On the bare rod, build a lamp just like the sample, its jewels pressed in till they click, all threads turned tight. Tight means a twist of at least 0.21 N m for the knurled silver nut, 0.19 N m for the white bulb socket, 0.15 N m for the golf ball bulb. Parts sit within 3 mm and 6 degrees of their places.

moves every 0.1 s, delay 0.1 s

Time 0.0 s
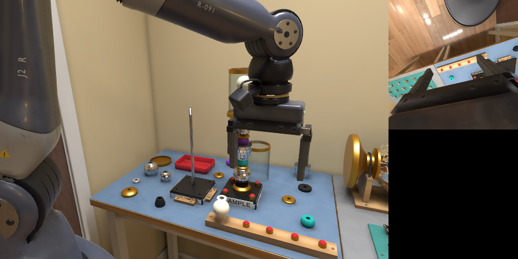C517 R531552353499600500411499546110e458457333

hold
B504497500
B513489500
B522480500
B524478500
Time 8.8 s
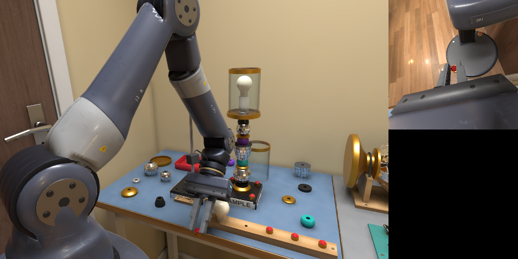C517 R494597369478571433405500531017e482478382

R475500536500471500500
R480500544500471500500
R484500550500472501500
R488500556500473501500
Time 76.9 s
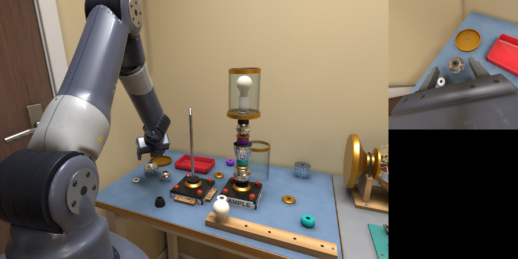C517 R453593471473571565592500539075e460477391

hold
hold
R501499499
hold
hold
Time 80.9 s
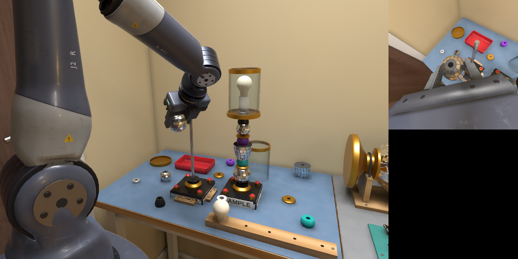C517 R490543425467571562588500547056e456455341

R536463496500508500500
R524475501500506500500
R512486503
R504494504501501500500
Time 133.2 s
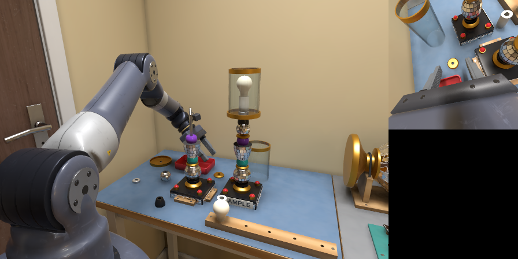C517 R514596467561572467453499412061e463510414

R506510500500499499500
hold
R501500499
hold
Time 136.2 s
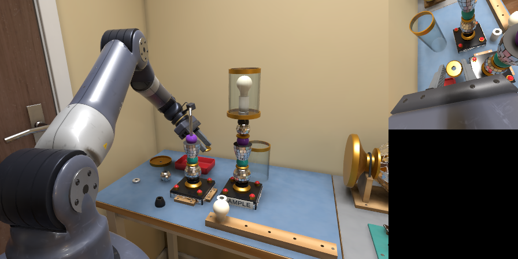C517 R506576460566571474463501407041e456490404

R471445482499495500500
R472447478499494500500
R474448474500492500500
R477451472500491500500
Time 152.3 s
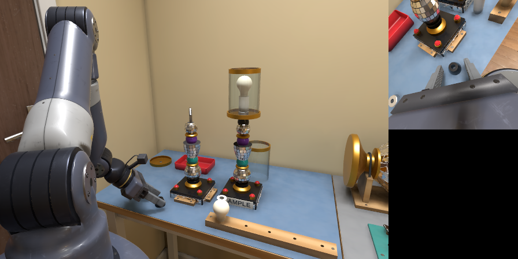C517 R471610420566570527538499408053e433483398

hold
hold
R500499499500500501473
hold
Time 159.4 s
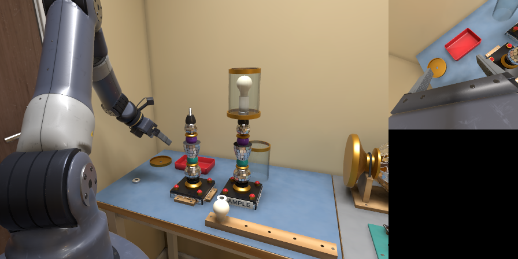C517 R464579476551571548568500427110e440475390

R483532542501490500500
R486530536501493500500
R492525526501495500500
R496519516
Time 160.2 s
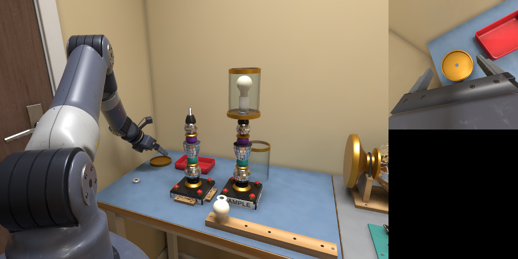C517 R455601500543570556579500439110e437497409

hold
R504508503
R508517506
R510522507
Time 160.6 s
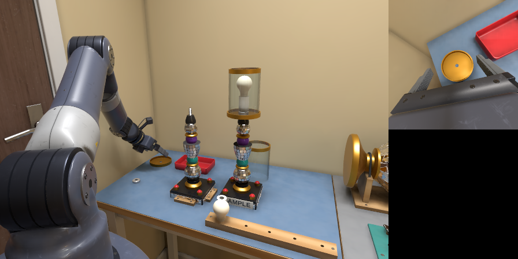C517 R456604501543570556579500439110e437501411

R508520506
R505516503
R502509501
hold
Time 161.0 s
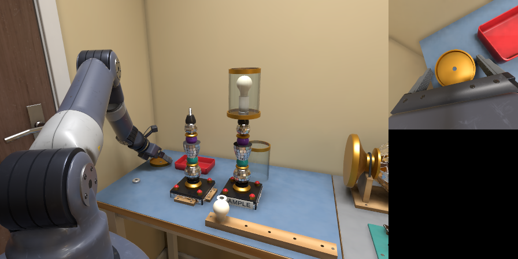C517 R459612503543570556579500439110e439507414

R500500499
R500499499500500501482
hold
hold
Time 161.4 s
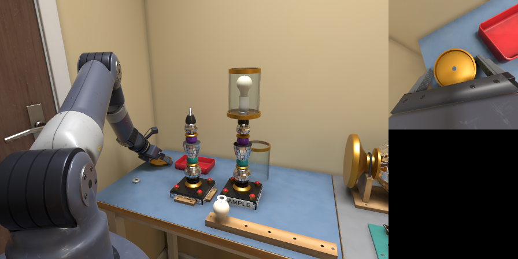C517 R459612503543571556579500439104e439507414

R500499499
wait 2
R500499499500500500504
R500497498
R501487496
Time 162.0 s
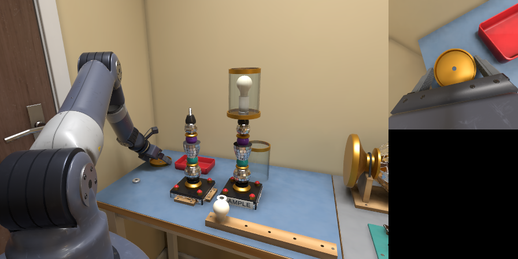C517 R459612503543571556579500439099e439507414

R503475492500502500500
R506464482500506500500
R509456470500510500500
R511452461500513500500
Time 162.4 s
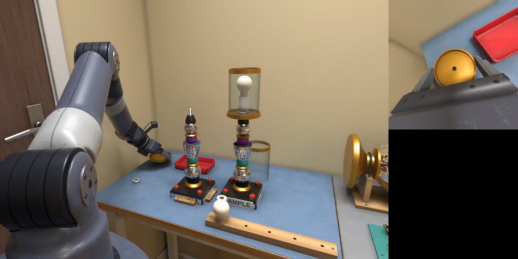C517 R460603499545571555577500436099e439499410

R512453456500514500500
R513453454500515500500
R514453453500515500500
R514453452500516500500
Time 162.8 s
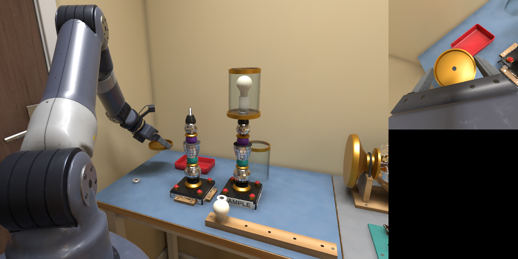C517 R465583482555571545563501422099e439481396

R514453452499516500500
R514453452499514500500
R514454452500513500500
R514454453500513499500
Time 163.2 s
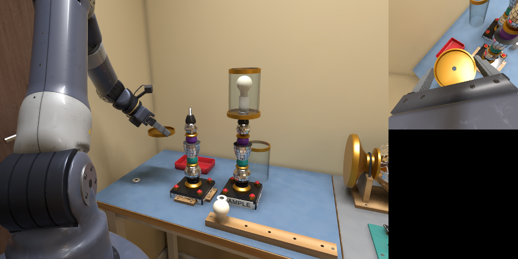C517 R471560459563571531543501410099e441463373

R513454453500512499500
R513456456499511500500
R514460460499510500500
R514471472500507500500
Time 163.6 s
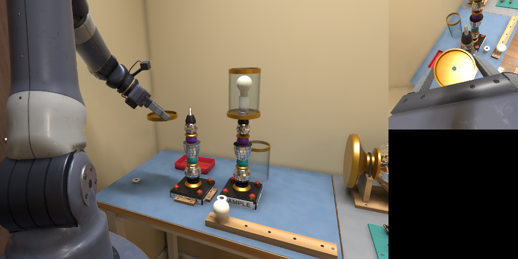C517 R475543442568571521529500404099e443457358

R512482484500504500500
R508491493
R505496498
hold
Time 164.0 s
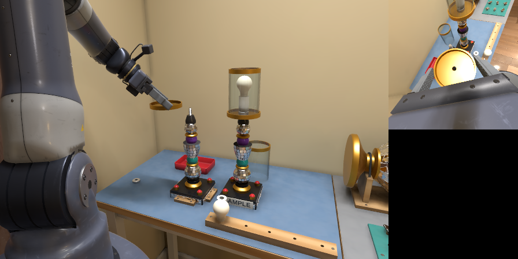C517 R480534433569571516522500403099e444455348

hold
hold
hold
R516500503
R531501507
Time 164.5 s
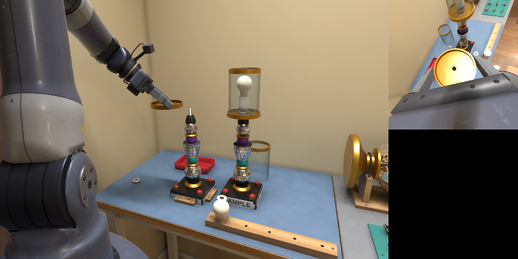C517 R480534433569571516522500403099e444455348

R537501508
R533500507
R523501505
R514502502
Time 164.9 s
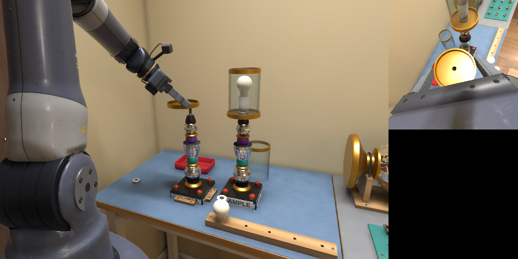C517 R495535437568571516522500403099e448456352

R506502501
R502502500
R500503499
R500505499
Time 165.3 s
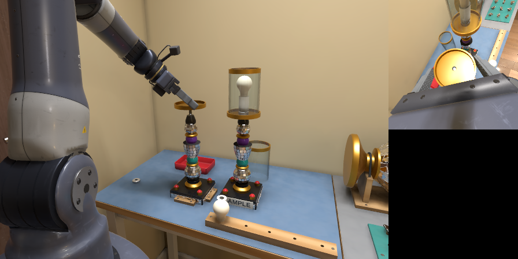C517 R497536438569571516522500403099e448456353

hold
hold
hold
R500509499
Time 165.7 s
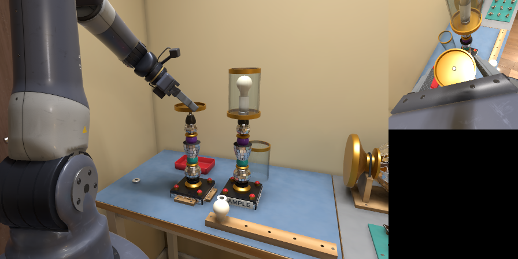C517 R497538437569571516522500403099e448456354

R500517499
R500513499
R500504499500500500511
R500500499
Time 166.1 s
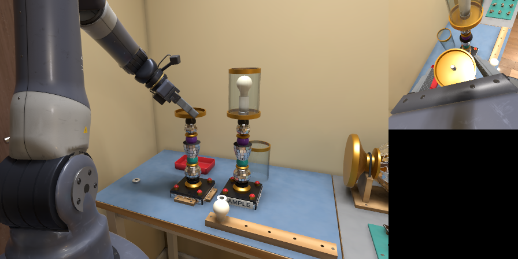C517 R497543437569571516522500403099e448457356

hold
hold
hold
hold
R492491497500503501500
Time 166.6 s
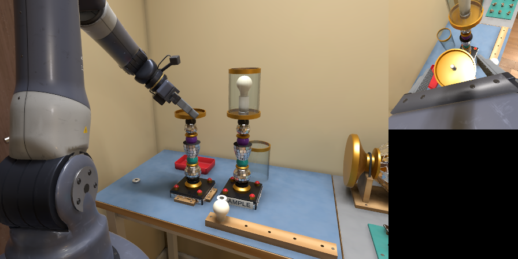C517 R497543437569571516522500403110e448457356

R483486495500506503500
R479496497499510508500
R479513502498513512500
R472530508498512515500
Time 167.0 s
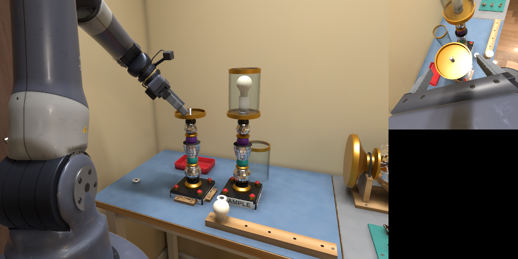C517 R489542437562578505508500400110e447457359

R463542512499509516500
R458547515500505516500
R456548517500502516500
R455550518500501517500
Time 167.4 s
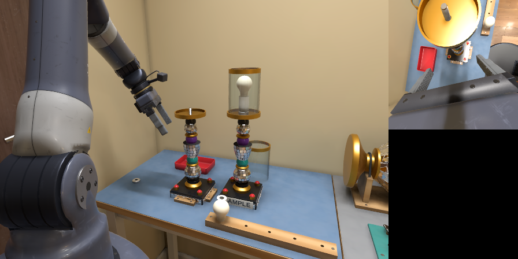C517 R474559443545589500499500400110e446461369

R456550518500500518460
R457548518500501518460
R457548519501503517460
R460547518501504517460
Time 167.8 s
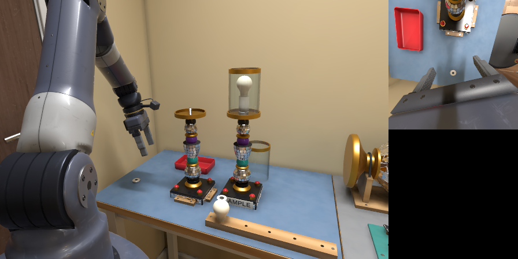C517 R452584452518598499496499400086e443472387

R467542515502506515461
R477535512502506511500
R486527507501504507500
R493517503501502504500
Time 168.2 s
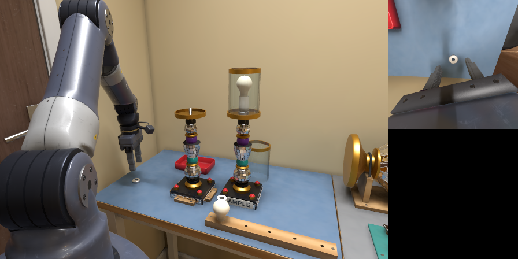C517 R441600458502600499488499401050e442482398

R498510501
hold
R501500499
hold
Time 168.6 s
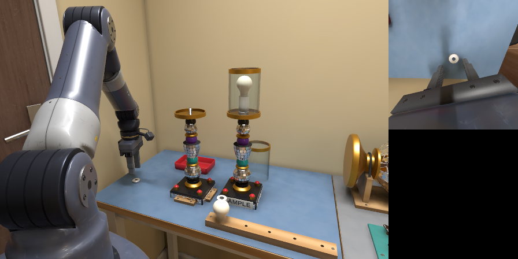C517 R440602458501600500487500401047e442483399

hold
R501508499
R501516498
R501520498
R501519499
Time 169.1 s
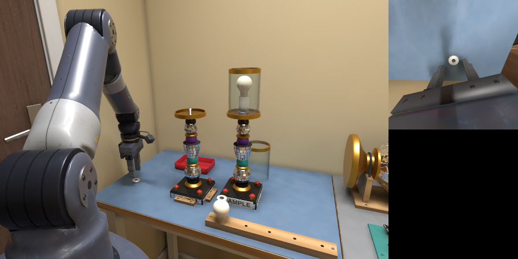C517 R440607458501600500487500401047e442486402

R501515499
R501509499
R501504498
hold
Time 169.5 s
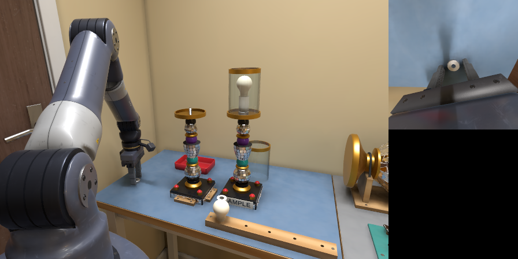C517 R440613458501600500487500401047e442489404

hold
R500499500500500501475
hold
R501499499
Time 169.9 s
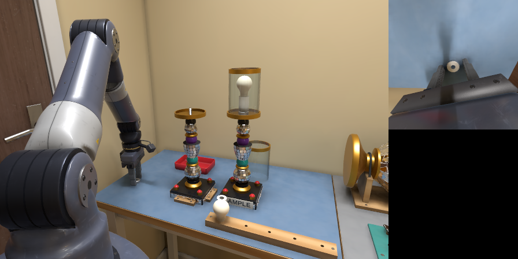C517 R440613458500600500487500401041e443489404

hold
hold
hold
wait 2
R502486498
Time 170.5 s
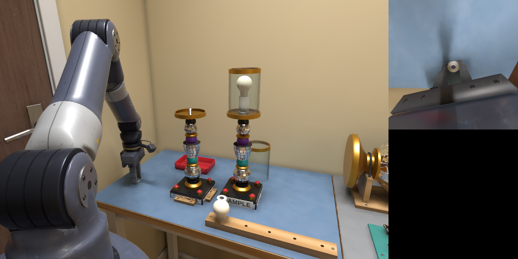C517 R441613458500600500487500401028e443489404

R506470498
R512456496500502500500
R518446494500503500500
R523442492500504500500
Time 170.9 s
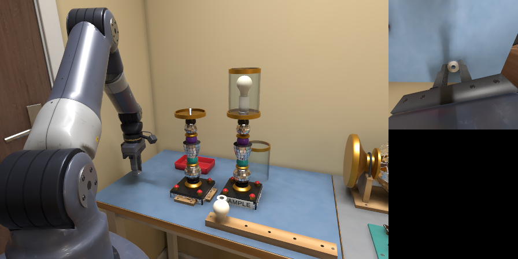C517 R443602457500600500486500401028e444482398

R527442492500504500500
R528442491500504499500
R529442490500504499500
R529443490499503500500
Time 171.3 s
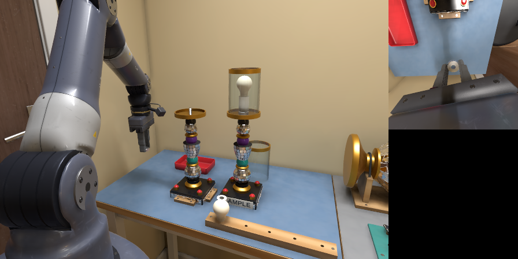C517 R455573454500600501480501402028e450468380

R530442489499503500500
R530443488
R532445487500501500500
R535454485500501500500
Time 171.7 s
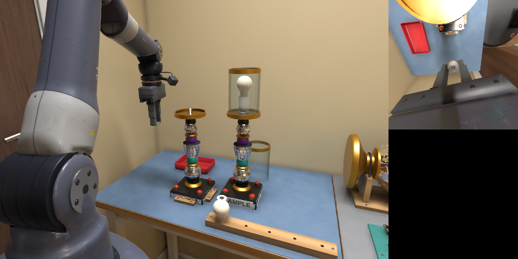C517 R468548449500600500477500403028e453462369

R538463483500502500500
R539475482500503500500
R538485482500504499500
R527495487500503499500
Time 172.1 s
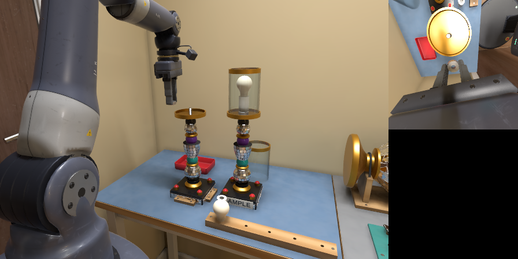C517 R485534442499600501473500404028e457460362

R516501492499502500500
R507504496
R503503498
hold
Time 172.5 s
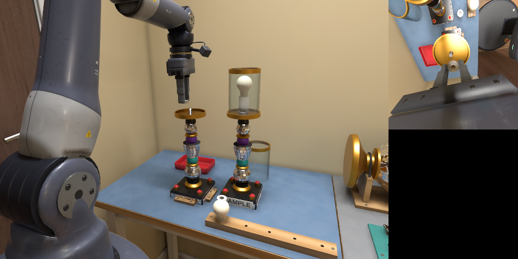C517 R491535439500600500471500404028e458460362

hold
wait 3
R499500499
hold
hold
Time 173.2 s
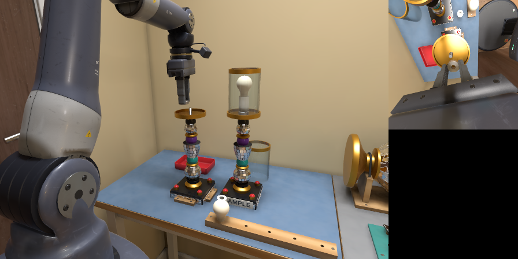C517 R491535439500600500471500404028e458460362

hold
R506501498
R512503496
R512505496
R508505497
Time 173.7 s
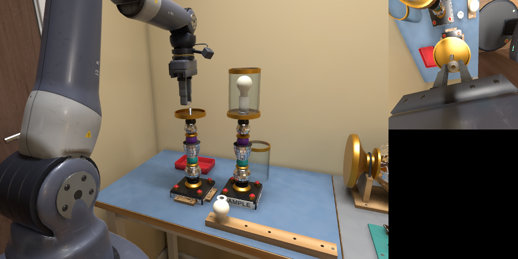C517 R494536438499600500471500404028e460460363

R504504499
R501502499500501499500
R500502499500508499500
R500502499501515500500
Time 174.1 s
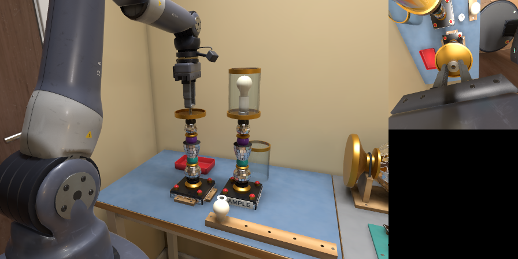C517 R495538437500600500469500405028e460460363

R500502499501518501500
R500502499500518500500
R500502499500518500500
R500500499500517500500
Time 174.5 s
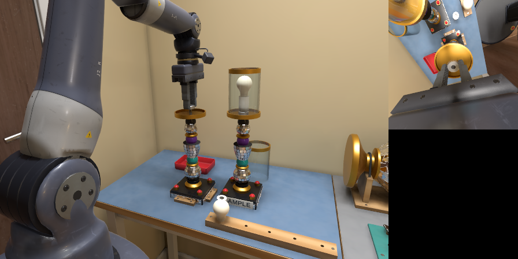C517 R495539437500600500447500415028e460460363

R500500499500511501500
hold
hold
hold
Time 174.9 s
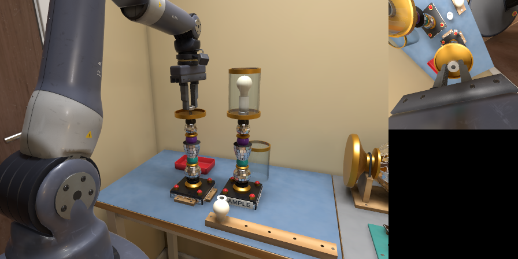C517 R495539437499600500434500425028e460460363

R500502499
R500505499
R500507499
R500507499
R500505499
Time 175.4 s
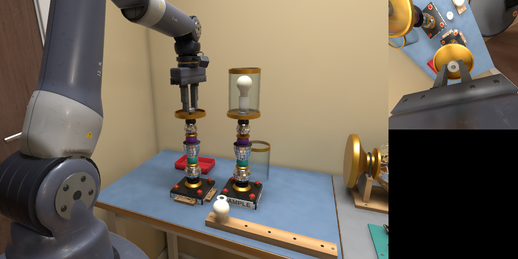C517 R495541437500600500434500425028e460460363

R500503499
hold
hold
R500502499500523500500
R500502499501546500500
